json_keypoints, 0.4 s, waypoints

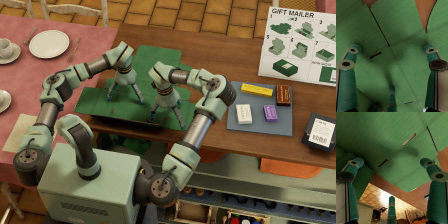R 488 -147 40, -3 -16 -99, 30 -94 14, 136, tips 0 -76 147, 66 38 147, -66 38 147. L 592 67 14, 0 0 -100, 100 5 0, 142, tips 0 82 146, 71 -41 146, -71 -41 147. Base. Camera -640 -411 1555, 60 15 -79, 21 -98 -3
{"right": {"points": [492.2, -128.0, 158.2, 464.8, -72.9, 28.9, 511.9, -220.4, 50.7], "thumb": [0.0, -76.4, 147.0], "index": [65.7, 38.1, 146.9], "middle": [-66.1, 37.8, 147.3]}, "left": {"points": [592.0, 67.5, 134.3, 672.7, 71.4, 14.1, 510.8, 63.3, 14.4], "thumb": [0.0, 82.3, 146.5], "index": [71.3, -41.1, 146.5], "middle": [-71.2, -41.3, 147.0]}, "base": [0.0, 0.0, 0.000]}

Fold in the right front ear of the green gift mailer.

{"right": {"points": [524.5, -181.9, 173.7, 518.3, -124.7, 51.2, 534.5, -248.7, 56.5], "thumb": [0.0, -63.9, 147.0], "index": [49.2, 28.3, 146.8], "middle": [-50.8, 29.5, 147.1]}, "left": {"points": [593.5, 61.2, 106.0, 667.5, 69.5, -15.5, 514.0, 62.7, -12.3], "thumb": [0.0, 74.2, 149.5], "index": [53.3, -37.1, 151.5], "middle": [-51.4, -34.2, 152.0]}, "base": [0.0, -0.1, 0.000]}
